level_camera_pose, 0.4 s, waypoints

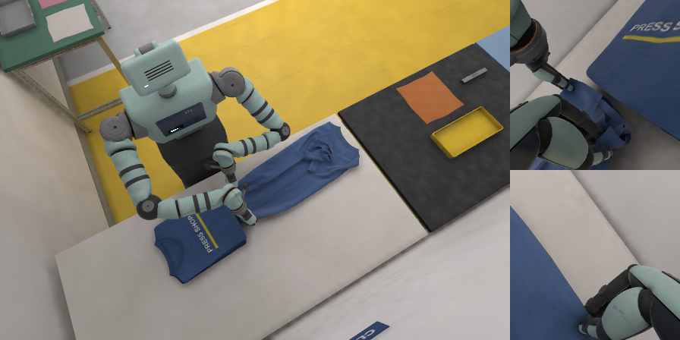R -46 1163 219, 0 100 1, 67 1 -74, 0, tips 11 29 105, 18 41 105, 4 42 107. L -131 1162 363, -5 100 -2, -44 -1 90, 2, tips 13 -32 104, 17 -47 105, 3 -46 105. Base. Camera 2051, -2 93 36, 100 3 0
R488791305500600501567501426000t500500500i500500500m500500500 L467790341495600498456499590002t500500500i500500500m500500500 B500500500

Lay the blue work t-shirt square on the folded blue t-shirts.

R475763291500600500567499426000t506532485i498480489m501485491 L451763330479597490456500590000t504470484i499520490m500509495
